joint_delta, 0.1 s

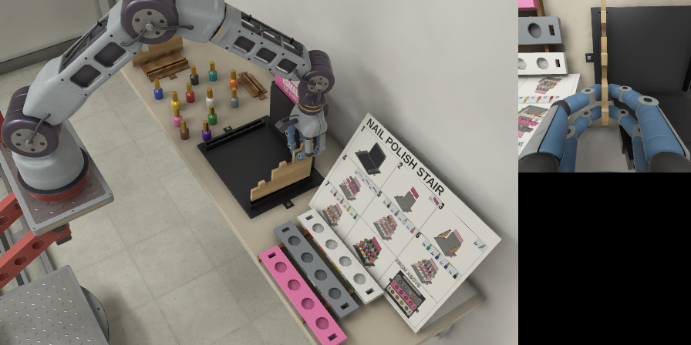R joints 29 41 83 -1 59 -118, 811 -312 139, -5 1 -100, 1 100 1, 1, tips 19 -8 146, 18 9 146, -18 9 146, -18 -9 145. Torso joints 453. Base. Camera 186 -1072 1215, 35 54 -77, 84 -54 1

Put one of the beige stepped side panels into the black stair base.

R499507501499491502499t500523486i500468479m500467479r500531481 B500500500
